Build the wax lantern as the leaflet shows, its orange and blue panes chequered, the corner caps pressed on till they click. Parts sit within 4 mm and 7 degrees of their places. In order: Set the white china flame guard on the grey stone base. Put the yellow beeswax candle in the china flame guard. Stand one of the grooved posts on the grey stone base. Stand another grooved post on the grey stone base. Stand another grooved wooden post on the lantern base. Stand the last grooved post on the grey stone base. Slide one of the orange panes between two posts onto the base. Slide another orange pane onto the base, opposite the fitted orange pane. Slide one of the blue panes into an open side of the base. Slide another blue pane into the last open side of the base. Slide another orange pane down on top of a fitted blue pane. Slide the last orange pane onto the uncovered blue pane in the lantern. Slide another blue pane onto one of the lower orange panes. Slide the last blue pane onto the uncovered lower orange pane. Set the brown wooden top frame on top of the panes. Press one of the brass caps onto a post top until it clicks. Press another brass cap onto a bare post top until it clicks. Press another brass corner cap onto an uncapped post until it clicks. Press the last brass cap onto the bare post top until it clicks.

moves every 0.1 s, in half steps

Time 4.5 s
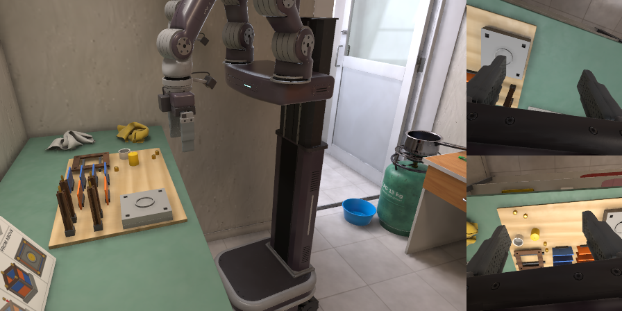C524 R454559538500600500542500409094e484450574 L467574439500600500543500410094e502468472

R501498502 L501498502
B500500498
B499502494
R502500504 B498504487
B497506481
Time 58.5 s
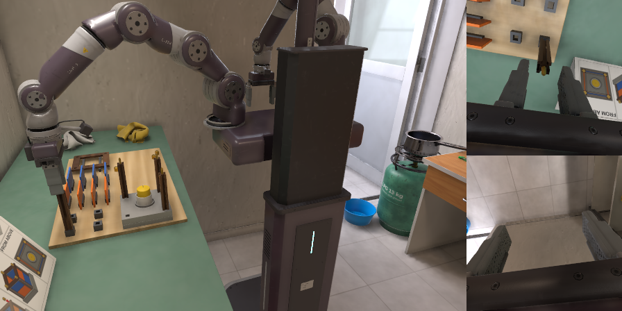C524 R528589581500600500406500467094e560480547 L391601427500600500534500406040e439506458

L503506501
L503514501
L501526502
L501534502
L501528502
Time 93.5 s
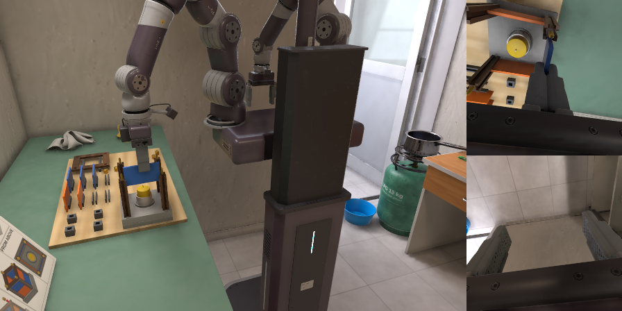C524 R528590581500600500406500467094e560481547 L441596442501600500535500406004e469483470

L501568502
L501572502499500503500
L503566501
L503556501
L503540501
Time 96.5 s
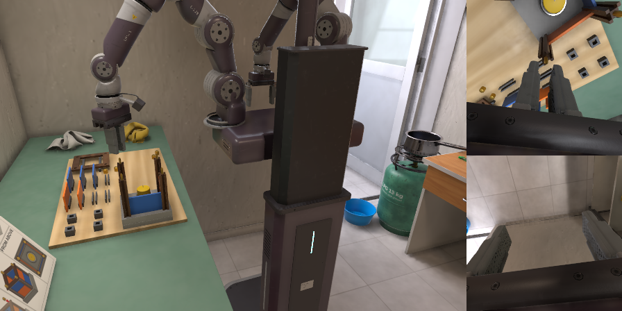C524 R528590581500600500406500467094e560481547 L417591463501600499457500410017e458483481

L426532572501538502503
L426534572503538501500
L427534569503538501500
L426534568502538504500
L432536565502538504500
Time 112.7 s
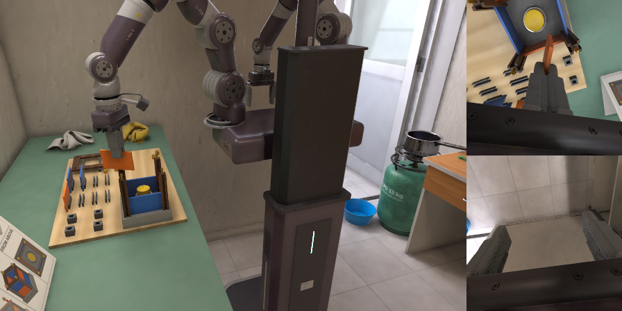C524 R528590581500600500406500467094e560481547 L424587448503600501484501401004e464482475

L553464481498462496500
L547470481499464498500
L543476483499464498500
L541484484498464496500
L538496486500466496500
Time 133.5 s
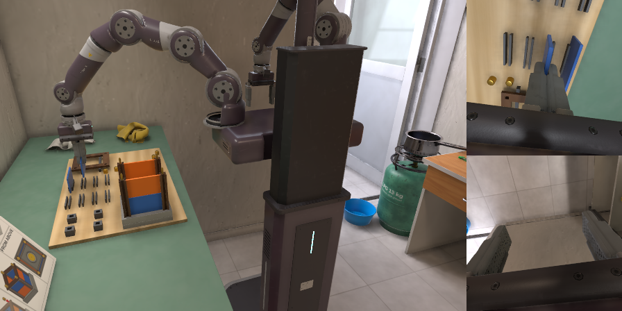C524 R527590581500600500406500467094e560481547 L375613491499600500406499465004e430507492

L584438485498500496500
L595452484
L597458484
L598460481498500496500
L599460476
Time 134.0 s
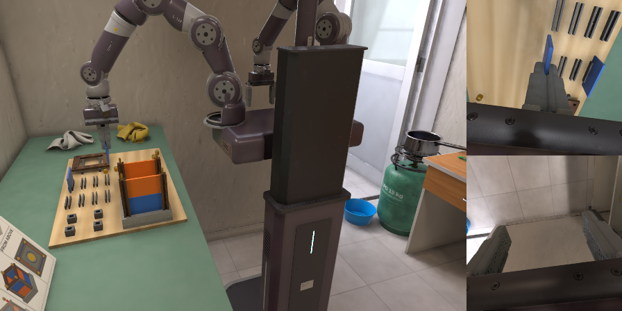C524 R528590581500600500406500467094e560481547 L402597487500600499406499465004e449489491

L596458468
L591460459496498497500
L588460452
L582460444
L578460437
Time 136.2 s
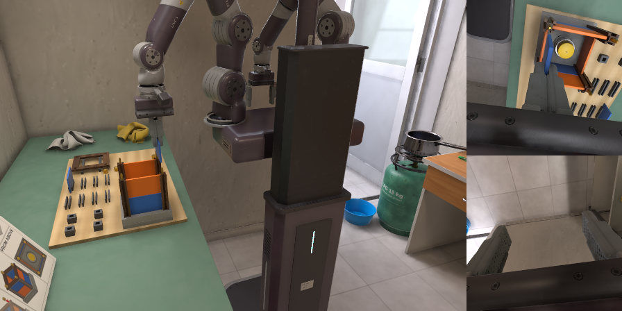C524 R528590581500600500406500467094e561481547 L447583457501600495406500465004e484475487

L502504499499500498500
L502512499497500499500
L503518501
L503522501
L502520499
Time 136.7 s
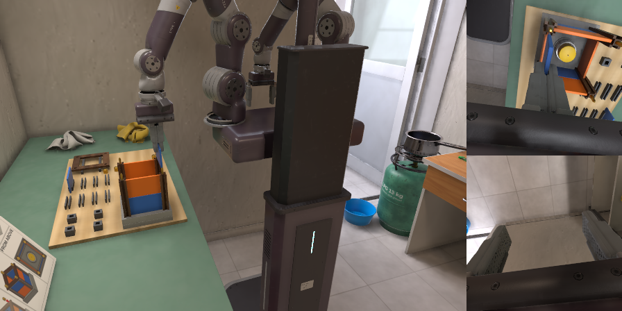C524 R528590581500600500406500467094e561481547 L448587457502600494406500465004e481476485

L502514499
L502508499
L503504501
L502500504
L501500506
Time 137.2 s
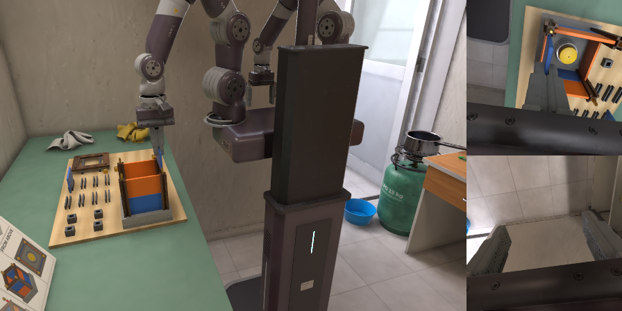C524 R528590581500600500406500467094e561481547 L448590458502600494406500465004e479476483

L501504502505500502500
L503506496513500503500
L502504495509500505500
hold
hold
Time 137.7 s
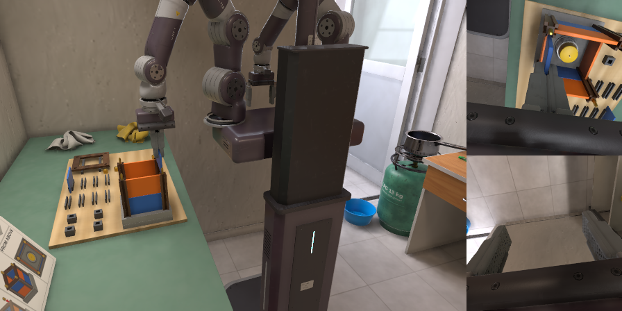C524 R528590580500600500406500467094e561481547 L448591457500600500406500465004e478477481

hold
hold
L502510499
L502526499
L502544499
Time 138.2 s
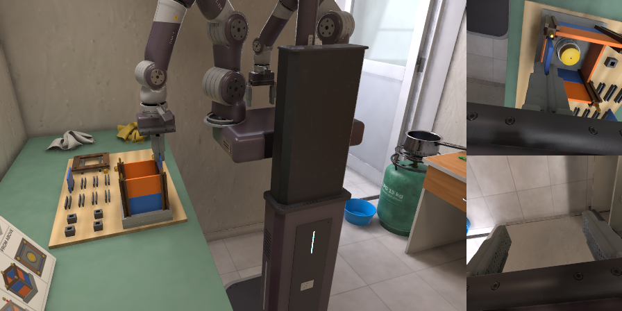C524 R528590581500600500406500467094e561481547 L448594457500600500406500465004e476478479

L502554499
L503546501500500500500
L503528501
L504512503
hold
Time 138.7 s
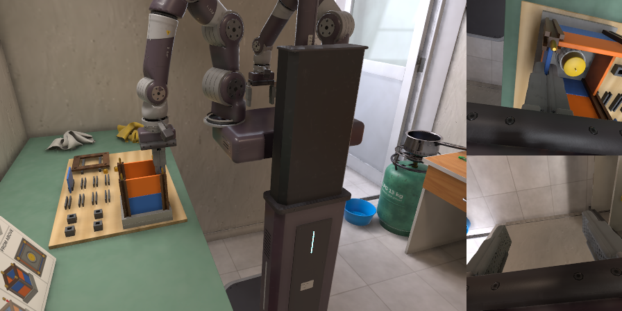C524 R528590581500600500406500467094e561481547 L448604457500600500406500465004e469483474

hold
hold
L500500500500500500513
hold
hold
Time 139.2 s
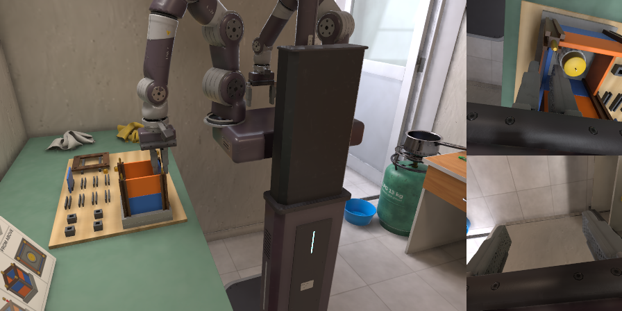C524 R528590581500600500406500467094e561481547 L448605457500600500406500465017e468483473

L503498501
L503496501
L503488501
L500472500
L498448501
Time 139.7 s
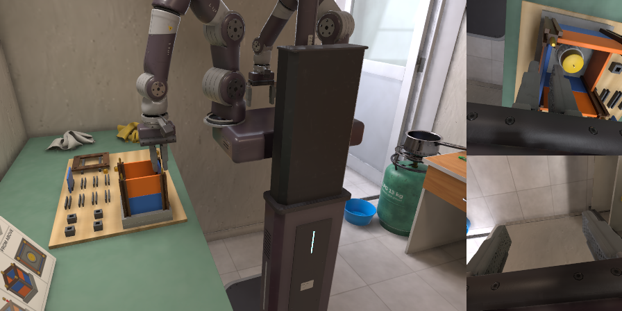C524 R528590581500600500406500467094e561481547 L448600457500600500406500465017e471482475

L496430504
L475426512
L448436521
L425472528
L414508533
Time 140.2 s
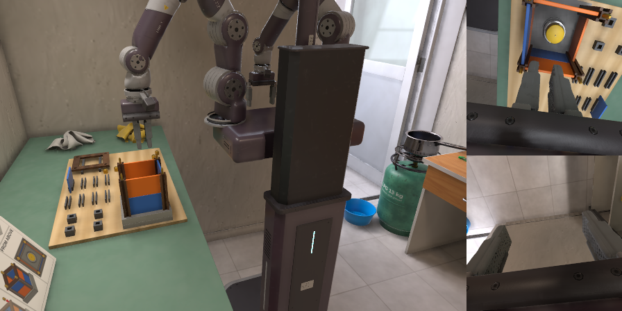C524 R528590581500600500406500467094e561481547 L435587462500600499406500465017e476476483

L410528535
L412534534
L413536536
L413536536
L415534535
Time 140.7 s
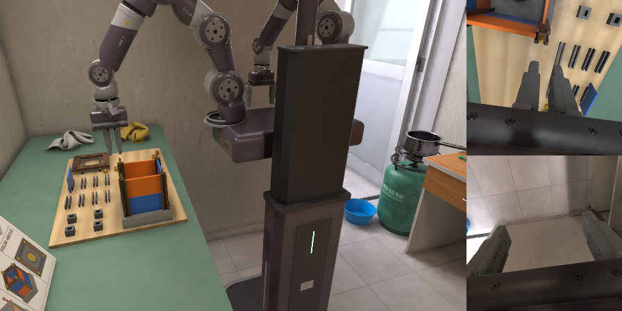C524 R528590581500600500406500467094e561481547 L410596471501600500406501465017e455485482

L415534535
L415536535
L413536536501500502503
L415536535
L414536533
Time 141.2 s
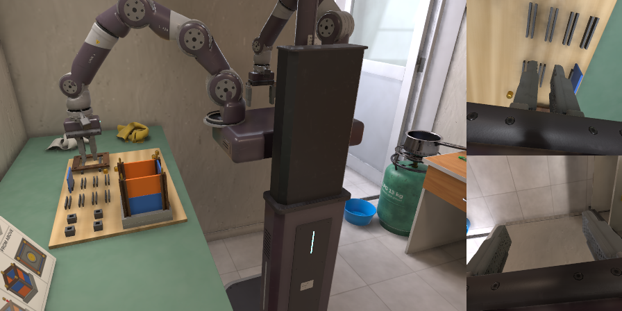C524 R527590581500600500406500467094e561481547 L386606480501600500406501465020e436499486

L414536533
L415538535
L424540531
L437540526
L459532516
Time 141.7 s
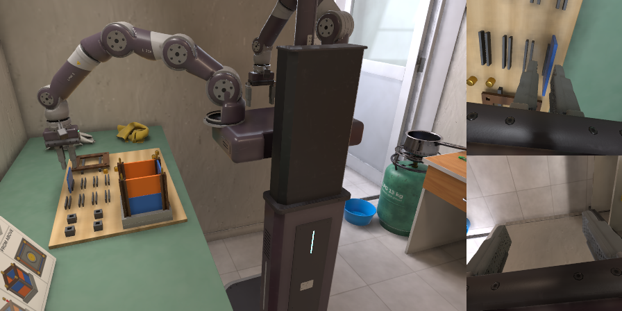C524 R527590581500600500406500467094e561481547 L365616488501600500406501465020e422517490

L479524508
L495512503
hold
hold
hold
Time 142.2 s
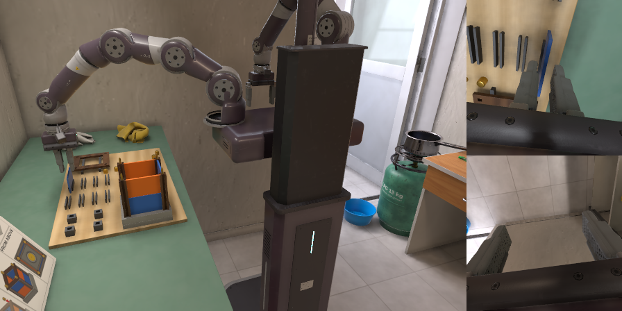C524 R528590581500600500406500467094e561481547 L363619489500600500406500465020e420522491

L502504499
L502512499
L502522499
L502528499
L502524499
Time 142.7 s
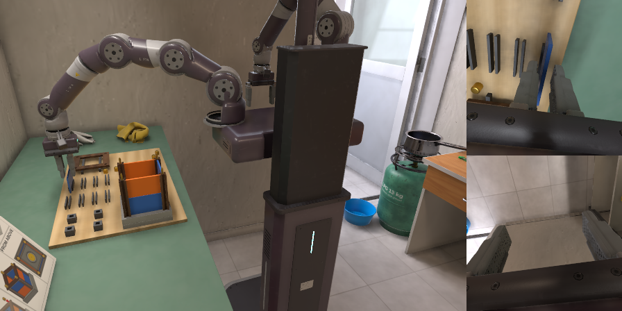C524 R527590581500600500406500467094e561481547 L363624489500600500406500465020e418525490

L504516498
hold
hold
hold
L502498499500502500480
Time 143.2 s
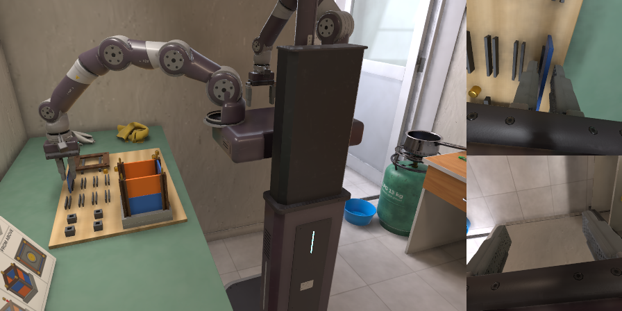C524 R528590581500600500406500467094e561481547 L363626488500600500406500465020e418527490

hold
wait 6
L504498500
hold
hold
L502486499
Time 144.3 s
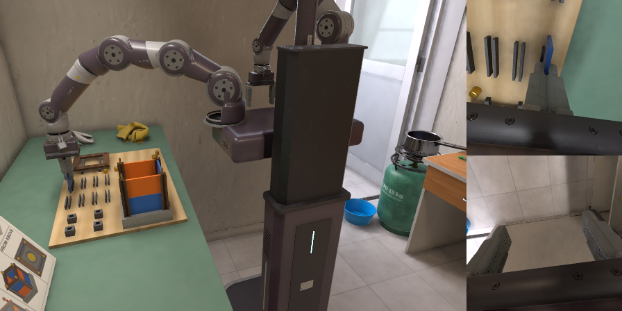C524 R528590581500600500406500467094e561481547 L363626488500600500406500465004e418526490

L505472497
L517452489
L534440479
L552436465497500499500
L565438455
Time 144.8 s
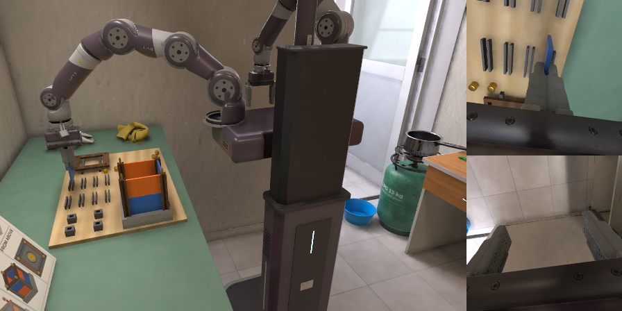C524 R528590581500600500406500467094e561481547 L370614484500600499406499465004e424513488

L572442451
L574446450496500497500
L573446449
L573446449
L575446449498500496500
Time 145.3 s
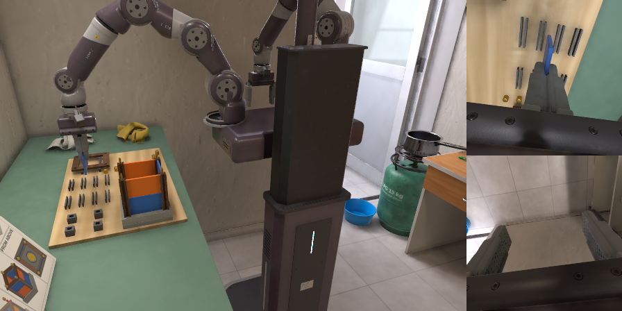C524 R527590581500600500406500467094e561481547 L389599471500600498406499465004e440495482

L575448449496500497500
L575446448
L575446449496500497500
L574448450
L574452450
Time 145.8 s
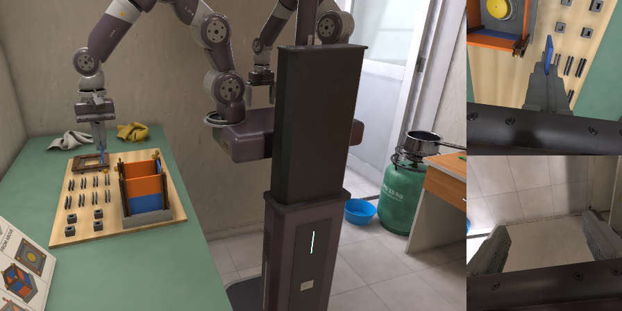C524 R528590581500600500406500467094e561481547 L410585457501600496406499465004e458483479

L570466452496500497500
L563482456
L541502471496500497500
L521514488
L507512496
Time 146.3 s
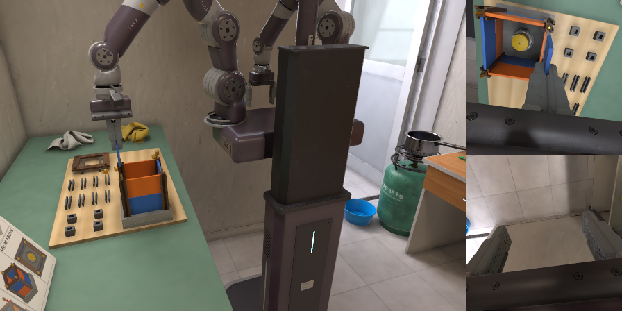C524 R528590581500600500406500467094e561481547 L423583448502600494406500465004e466480478

hold
hold
hold
L502504499
L502512499
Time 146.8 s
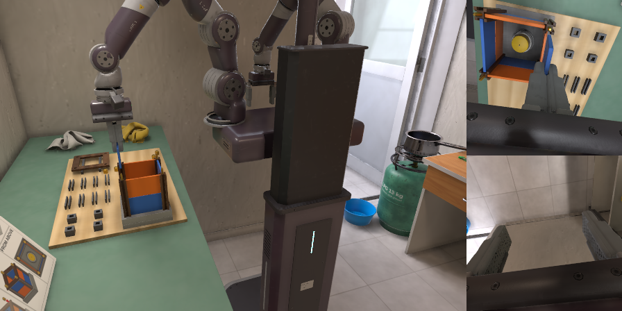C524 R528590581500600500406500467094e561481547 L423584448502600493406500465004e466480477

L502518499
L502522499
L502518499
L503512501
L503508501
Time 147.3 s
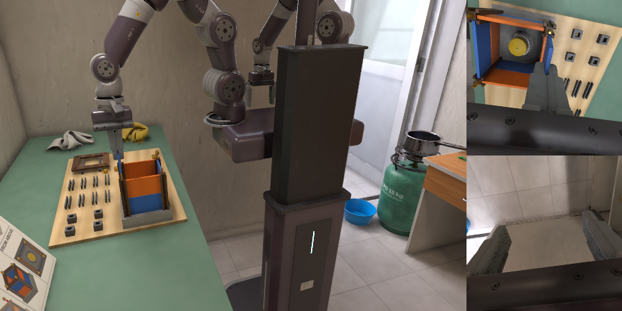C524 R528590581500600500406500467094e561481547 L423589448502600493406500465004e463482476

L503504501
L502500504
L501500506503500501500
L504504503508500503500
L503506496513500505500
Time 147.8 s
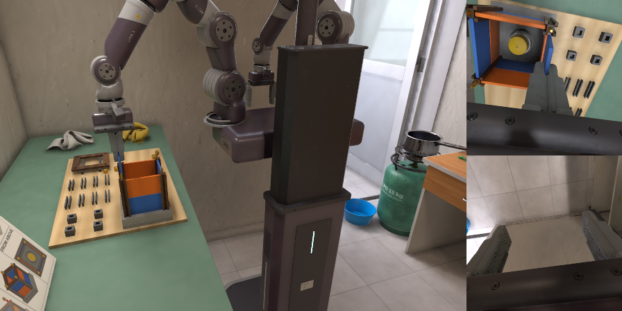C524 R528590581500600500406500467094e561481547 L423591449501600496406500465004e462483475

hold
hold
L503498501
hold
hold
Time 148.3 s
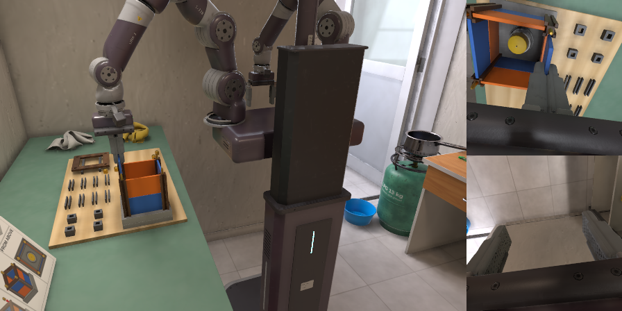C524 R528590581500600500406500467094e561481547 L423591448500600500406500465004e462483473

hold
L504510498
L504526498
L502544499
L503554501
